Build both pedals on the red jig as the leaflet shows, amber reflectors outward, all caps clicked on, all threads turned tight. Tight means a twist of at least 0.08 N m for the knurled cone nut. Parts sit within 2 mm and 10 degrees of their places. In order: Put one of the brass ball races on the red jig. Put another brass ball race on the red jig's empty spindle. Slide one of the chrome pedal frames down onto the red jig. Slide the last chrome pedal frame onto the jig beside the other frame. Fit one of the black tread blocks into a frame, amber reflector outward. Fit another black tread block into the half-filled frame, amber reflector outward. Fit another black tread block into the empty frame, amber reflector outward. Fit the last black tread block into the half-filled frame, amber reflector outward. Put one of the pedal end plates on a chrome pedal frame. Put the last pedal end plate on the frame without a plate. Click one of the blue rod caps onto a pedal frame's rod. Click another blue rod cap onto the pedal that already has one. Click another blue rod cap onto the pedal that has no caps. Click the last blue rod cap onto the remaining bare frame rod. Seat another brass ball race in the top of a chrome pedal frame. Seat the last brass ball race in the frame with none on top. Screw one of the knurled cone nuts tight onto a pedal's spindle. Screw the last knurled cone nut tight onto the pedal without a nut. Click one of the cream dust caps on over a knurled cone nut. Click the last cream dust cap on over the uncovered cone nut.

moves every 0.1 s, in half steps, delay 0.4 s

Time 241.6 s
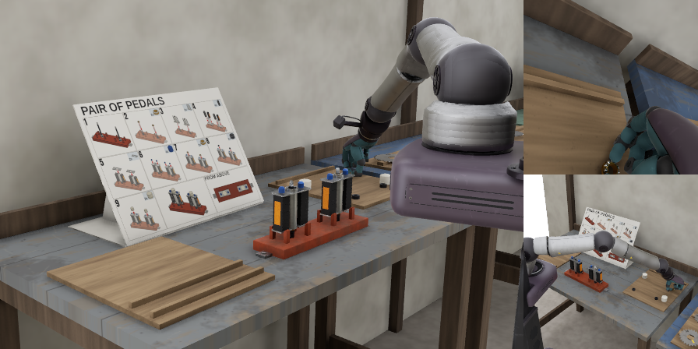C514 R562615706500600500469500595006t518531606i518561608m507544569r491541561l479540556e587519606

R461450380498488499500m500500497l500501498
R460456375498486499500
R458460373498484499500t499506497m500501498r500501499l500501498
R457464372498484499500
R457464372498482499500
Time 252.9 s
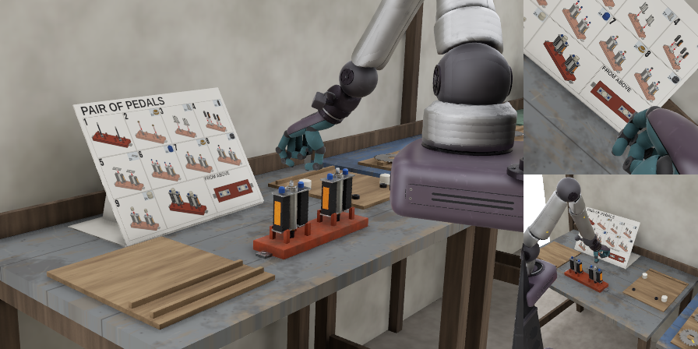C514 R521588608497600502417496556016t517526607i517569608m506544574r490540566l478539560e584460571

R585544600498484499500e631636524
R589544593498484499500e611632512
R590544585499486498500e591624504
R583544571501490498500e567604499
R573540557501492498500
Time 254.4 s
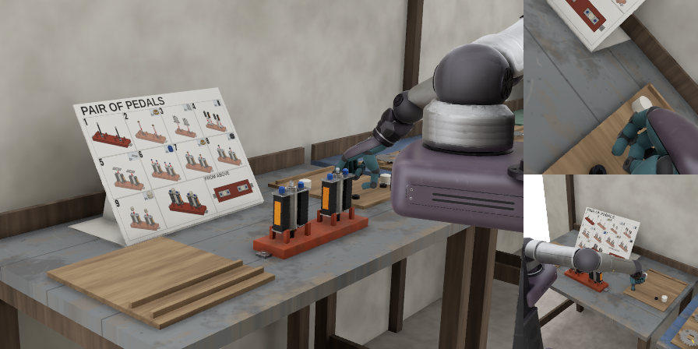C514 R557610651500600500407500537016t517526607i517569608m506544574r490540566l478539560e634513587

hold
hold
R499498498
R497498497
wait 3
R501512498
R501524496
R499532496
R499530498
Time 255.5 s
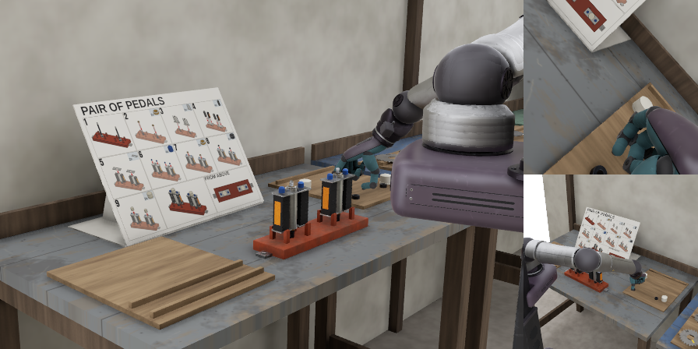C514 R557610651500600500407500537016t517526607i517569608m506544574r490540566l478539560e634513587

R499524498
R499516498
R499508498
hold
R501502498
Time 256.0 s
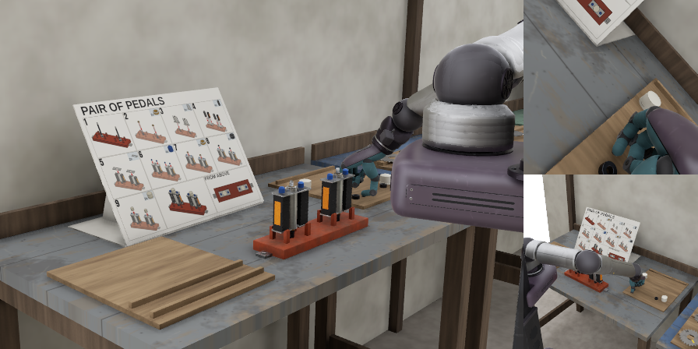C514 R557615651500600500407500537016t517526607i517569608m506544574r490540566l478539560e634516588

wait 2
R501500498t500505500i500495501
R501498498
hold
Ri500495500
Rt500501500i501495500
Rt500497500i501495500
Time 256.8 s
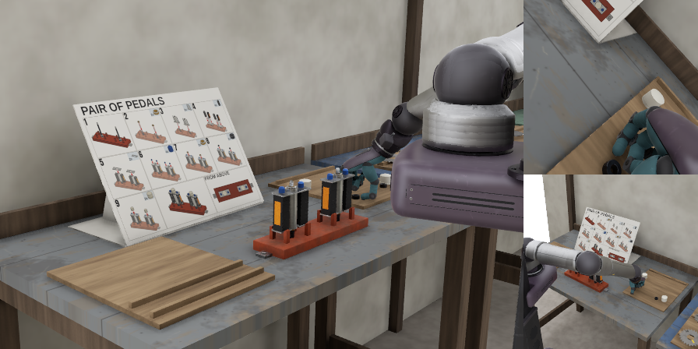C514 R557616651500600500407500537015t517526607i517568607m506544574r490540566l478539560e634517589

Rt500499499i500499499
Rt500503498i500498498m500500499r500501499l501501499
Rt501507497i501496497m500500497r500500497l501500497
R499496498t501507498i501495498
R499490498t501506498i501493498m500500497r500500497l501500497
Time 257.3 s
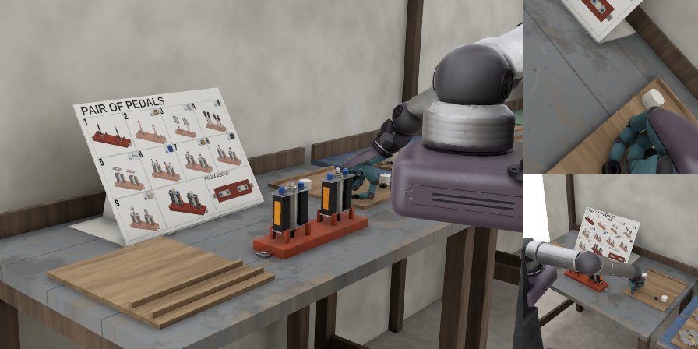C514 R557616651500600500407500537007t517530607i518561608m506544574r490540566l478539560e634517589

R499480498m500500497r500500497l501500497
R499464496t500506497m500500497
R496448493m500500497r500500497l500500498
R488428476t500506497i501492496m500500497r500500497l500500498
R477412458
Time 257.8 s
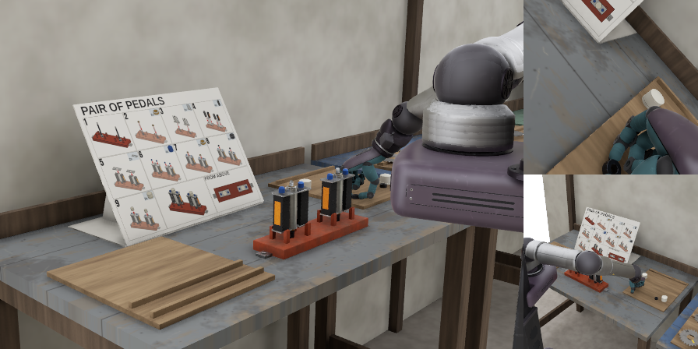C514 R557616651500600500407500537006t518532606i518560608m506544571r491540563l479539557e634517589

R466408433m500500497r499501498l500501498
R457412414
R449424399e482400463
R443434391m500501498r500501498l500501499e472400462
R440444386e461402463
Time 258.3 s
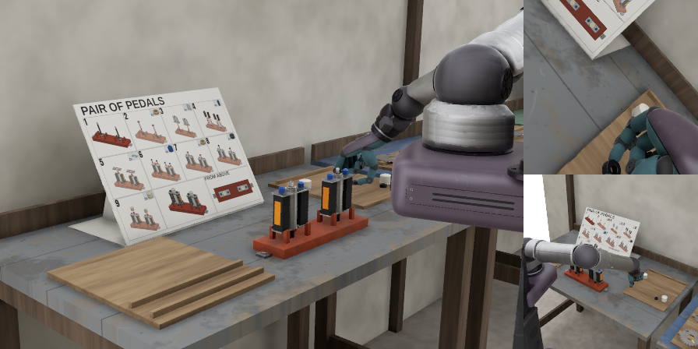C514 R556607649500600500407500537005t518532606i518560608m506544567r491540559l479539554e634507586

R439452384e449402462
R439458382r500502499l500501499e439404461
R438462379e428406460
R438466379e417408457
R438470379e408412452
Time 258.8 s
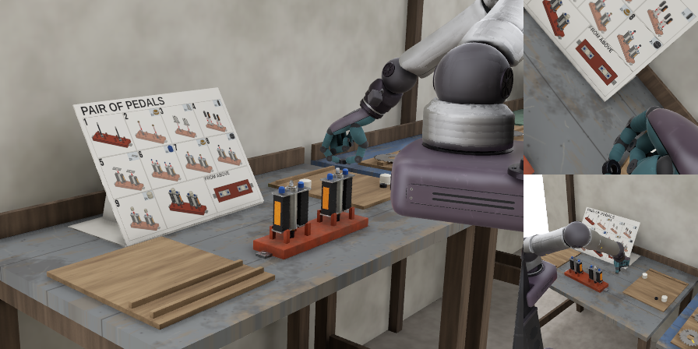C514 R545589628500600500407500537006t518532606i518560608m506545563r490541557l479541552e629485578

R438472379e401418446
R438476377e395424440
R436482377
R438490379
R445502392
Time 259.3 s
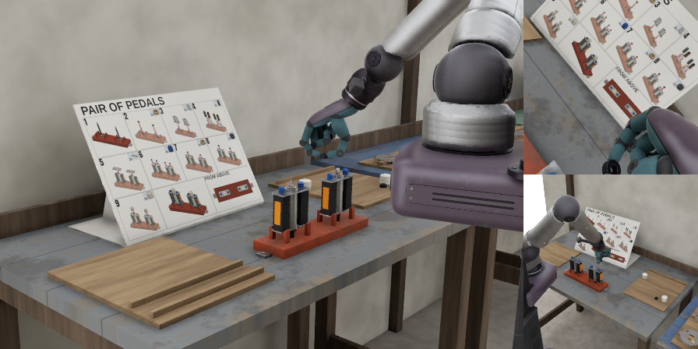C514 R532581603500600500407500537006t518532606i518560608m506545563r490543556l478542551e613465569

R453514411
R470522441
R483526466
R494524486
R499520496
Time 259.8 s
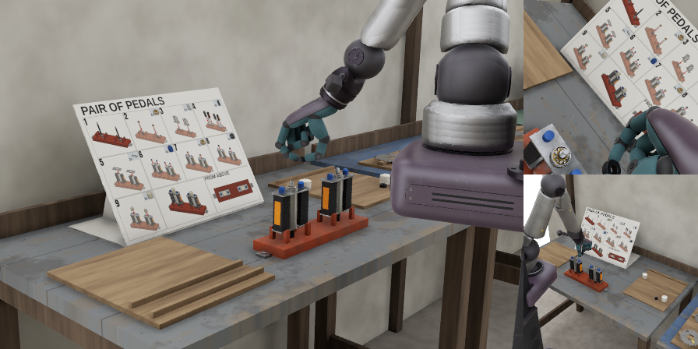C514 R518577578500600500407500537006t518532606i518560608m506545563r490543556l478542551e589451556

hold
hold
hold
hold
hold
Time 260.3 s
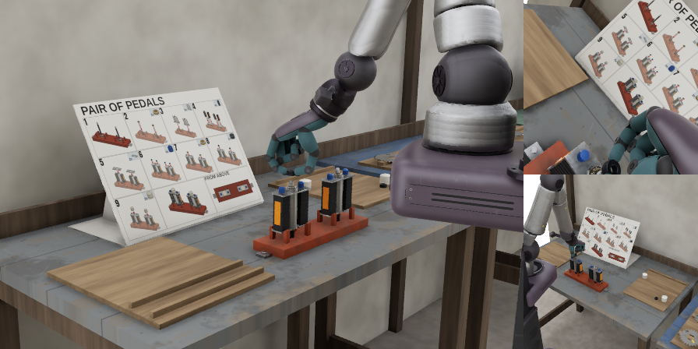C514 R514582570500600500407500537006t518532606i518560608m506545563r490543556l478542551e576450556

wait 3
R502502501504500501500
R504504501506500502500
R504506499506500500500
R502506499
R501506498
R502508501
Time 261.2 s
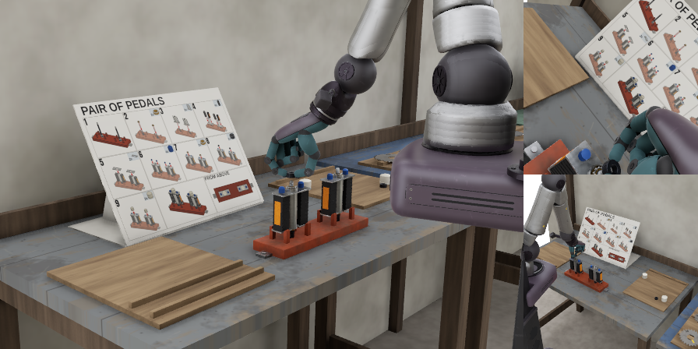C514 R514583571500600501407499537006t518532606i518560608m506545563r490543556l478542551e576451556

R502508501
R502508501
R500508500
R500506500
R502506501
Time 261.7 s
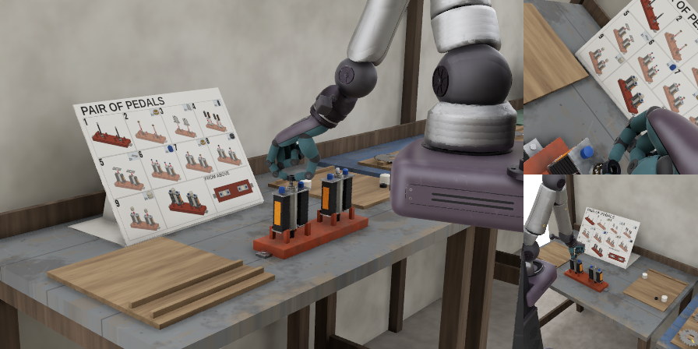C514 R514585571500600503407499537006t518532606i518560608m506545563r490543556l478542551e573451556

R502504499
hold
R502500499
hold
hold
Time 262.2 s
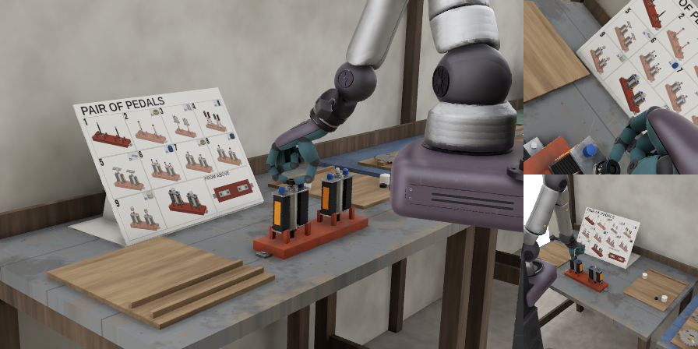C514 R514586571500600503407499537006t518532606i518560608m506545563r490543556l478542551e571452558

R502500499496500501500t500503499i501496498
R503500497494500500500t501500500i500499500
R505498491t500498500i500502500
R508496488t500495501i500504500
R513496491t500496500
R516496501t500499500
R519496512i500499499
R522498519
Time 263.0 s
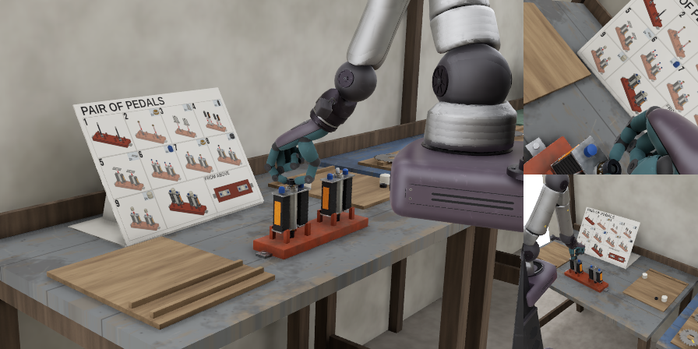C514 R515586570500600501407500537007t518531607i518562609m506545563r490543556l478542551e573453559

R523498521i500495498
R520500518
R492500512i501493498
R466500509i501494498
R460498503
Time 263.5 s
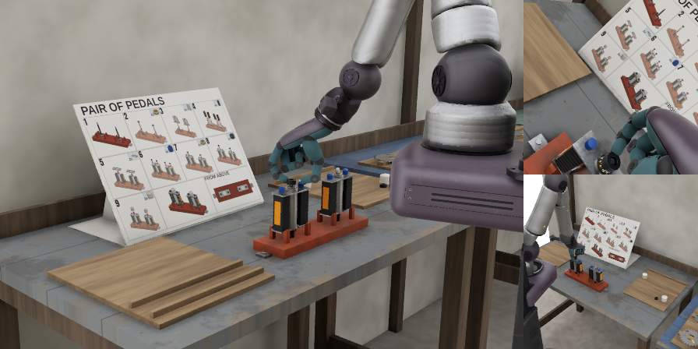C514 R517586571500600501407500537013t518529607i517569609m506545563r490543556l478542551e576452559

R471498498i500501500m500500501r500500501l500500501
R488498492i499503501m500499505r500498504l500499504
R491498487
R487500481t502502499i500502501m500499504r500499504l501498502
R482500478t502502498l501499501
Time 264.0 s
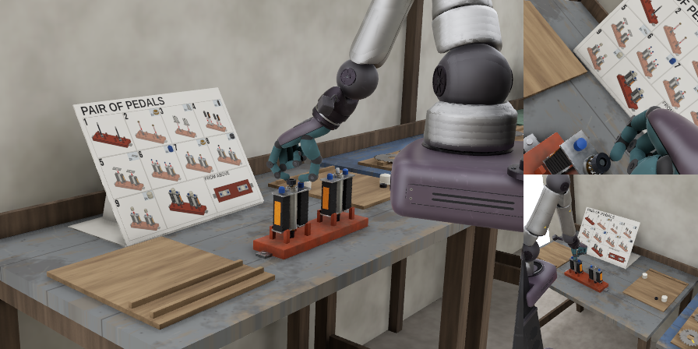C514 R515586573500600500407500537009t518529607i518561607m506545563r490543556l478542551e575453561

R478500477t503502498i500501500m500500501r500500501
R481500480
R504500487t502503497
R534500489t500502499l500500501
R543500496t499500500m500500503r500500502l500500502
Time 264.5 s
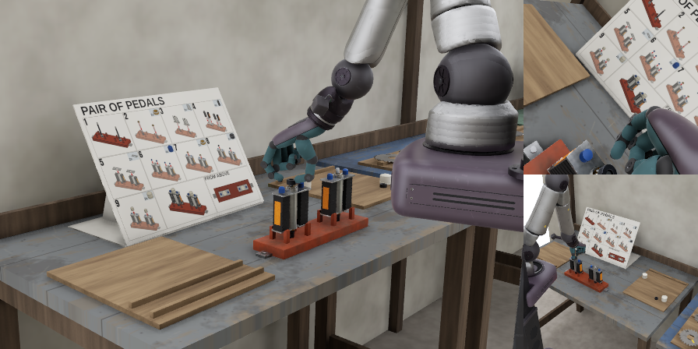C514 R513586571500600500407500537012t516527608i518565608m506544568r490541560l478540554e572452559

R530498503m500500504
R516498509t499499501m500500504l500500502
R512500516m500500503r500500502l500500502
R517500522i500498499
R520500523i500496499r500500502
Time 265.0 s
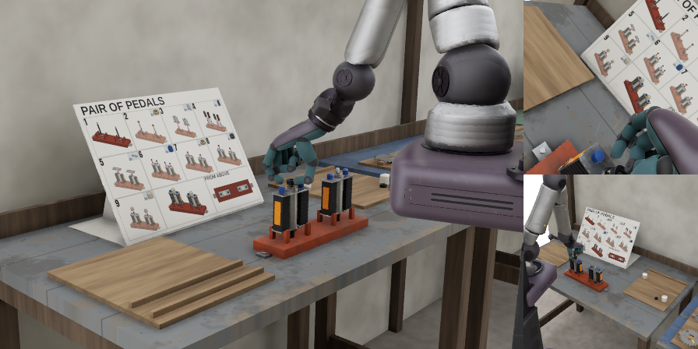C514 R515586568500600500407500537010t519530605i518565608m506544569r490541561l478540555e571452557

R523500521r500499501l501500501
R518502518i500494498r500499501
R494502513
R466500509i501495498
R460498503i500499500
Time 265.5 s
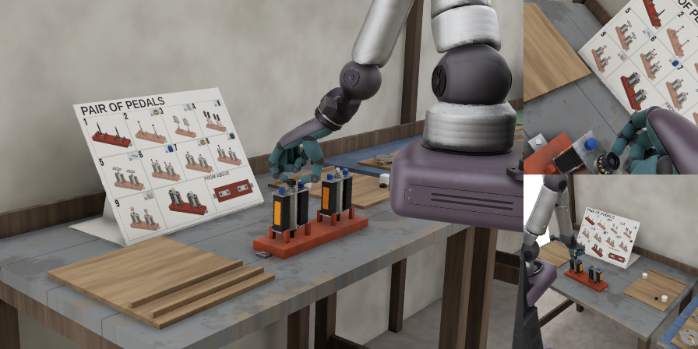C514 R517586571500600501407500537013t518529606i517569609m506544574r490541564l478540558e575452559

R471498498i500501501
R486500490i500502501r500500501l500499501
R490500485
R485500479i500501500
R482500478t503502499
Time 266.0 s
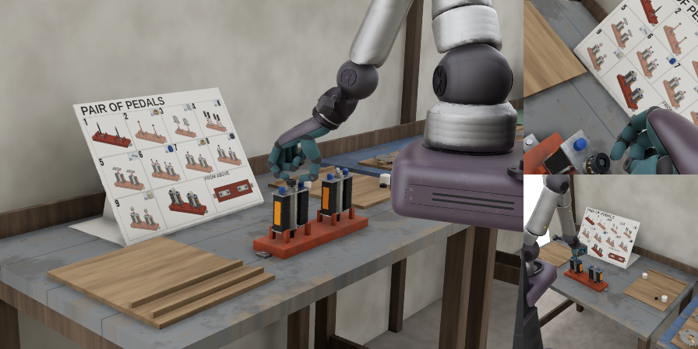C514 R515586574500600500407500537009t518529606i518562607m506544574r490540565l479540559e574453560

R477500479
R480500482t504503498
R504500487t502504497
R536500490
R543500496t499500500
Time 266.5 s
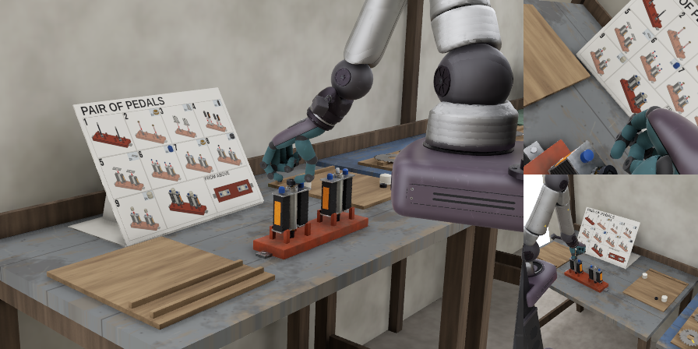C514 R513586571500600500407500537013t515527608i518565608m506544574r490540566l479539560e571452559

R531500501
R516500509m500500501
R512500514t499499501
R517500522i499499500
R522500523
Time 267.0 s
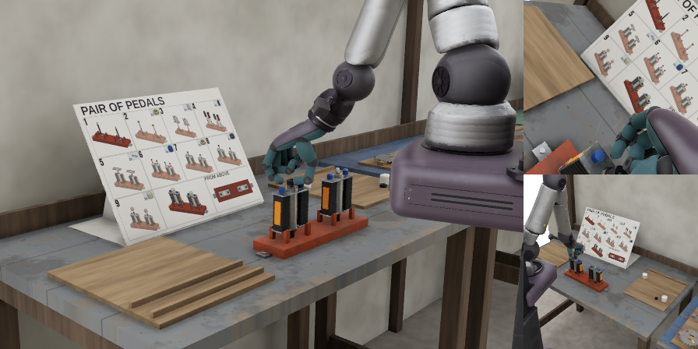C514 R515586568500600500407500537009t519530605i518565608m506544574r490540566l479539560e571452557

R522500523i500496499
R520500518i500495499
R492502512i500494499
R466500509i500496499
R460500503i500499499
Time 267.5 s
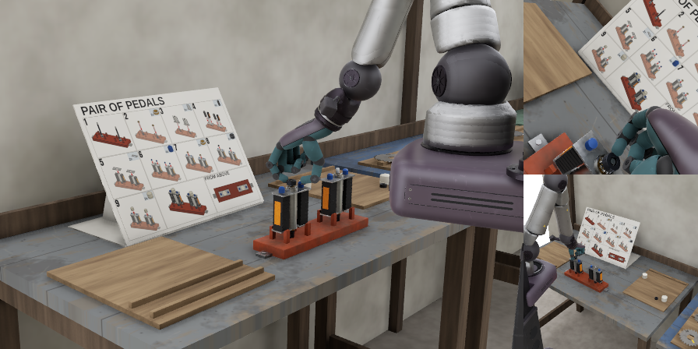C514 R517586571500600501407500537012t518529607i517569609m506544575r490540566l479539560e575452558

R471500498i500501500
R486500490
R490498485
R487500481i500501500
R482500478t504502499
